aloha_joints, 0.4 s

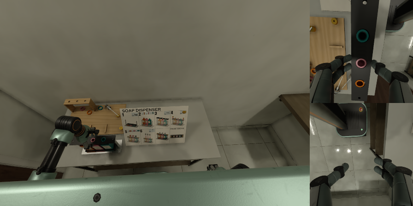R joints -58 31 134 17 -72 22, 129 -303 958, 0 0 -100, 100 0 0, 59, tips 0 -39 145, 12 38 146, -12 38 146. L joints -13 29 111 28 -94 10, 358 354 975, 2 0 -100, -100 0 -2, 42, tips 0 30 145, 12 -29 146, -12 -29 147. Torso joints 935. Base. Camera 122 -3 1685, 56 -3 -83, -5 -100 0
[-0.219, 0.510, 1.931, 0.494, -1.644, 0.173, 0.33, 0.000, 0.030, 0.145, 0.012, -0.029, 0.146, -0.012, -0.029, 0.147, -1.013, 0.547, 2.334, 0.289, -1.264, 0.387, 0.47, 0.000, -0.039, 0.145, 0.012, 0.038, 0.146, -0.012, 0.038, 0.146, 0.935, 0.000, 0.000, 0.000]

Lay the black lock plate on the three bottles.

[-0.217, 0.507, 1.921, 0.491, -1.639, 0.168, 0.22, 0.000, 0.010, 0.139, 0.012, -0.014, 0.143, -0.012, -0.013, 0.143, -1.013, 0.547, 2.334, 0.289, -1.264, 0.388, 0.48, 0.000, -0.039, 0.145, 0.012, 0.039, 0.147, -0.012, 0.039, 0.147, 0.935, 0.000, 0.000, 0.000]
